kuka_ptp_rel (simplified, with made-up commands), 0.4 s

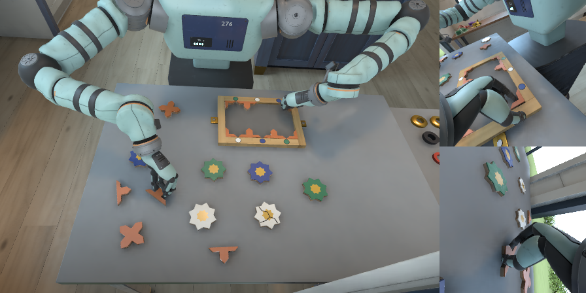R joints 73 59 -58 113 70 -72 31, 571 -126 872, 33 -23 -91, 57 82 0, 7, tips 13 26 104, 13 53 104, 6 37 53. L joints 53 101 -48 136 148 -79 -15, 274 257 885, -41 17 -90, -1 98 19, 17, tips 12 -19 104, 13 -60 105, 6 -36 62. Torso joints 166. Base. Camera 843 -25 1482, -56 7 -83, 1 100 7

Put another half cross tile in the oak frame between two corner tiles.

R: PTP_REL {A1 2.04, A2 0.86, A3 0.55, A4 0.76, A5 3.16, A6 -1.43, A7 -0.04}
R: GRIP(0.0)
L: PTP_REL {A1 1.84, A2 1.15, A3 1.23, A4 -0.26, A5 3.60, A6 -2.21, A7 0.91}
L: GRIP(18.1)
L: SET_thumb({thumb_x -0.2, thumb_y 0.9, thumb_z 0.0})
L: SET_index({index_x -0.3, index_y -1.3, index_z 0.0})
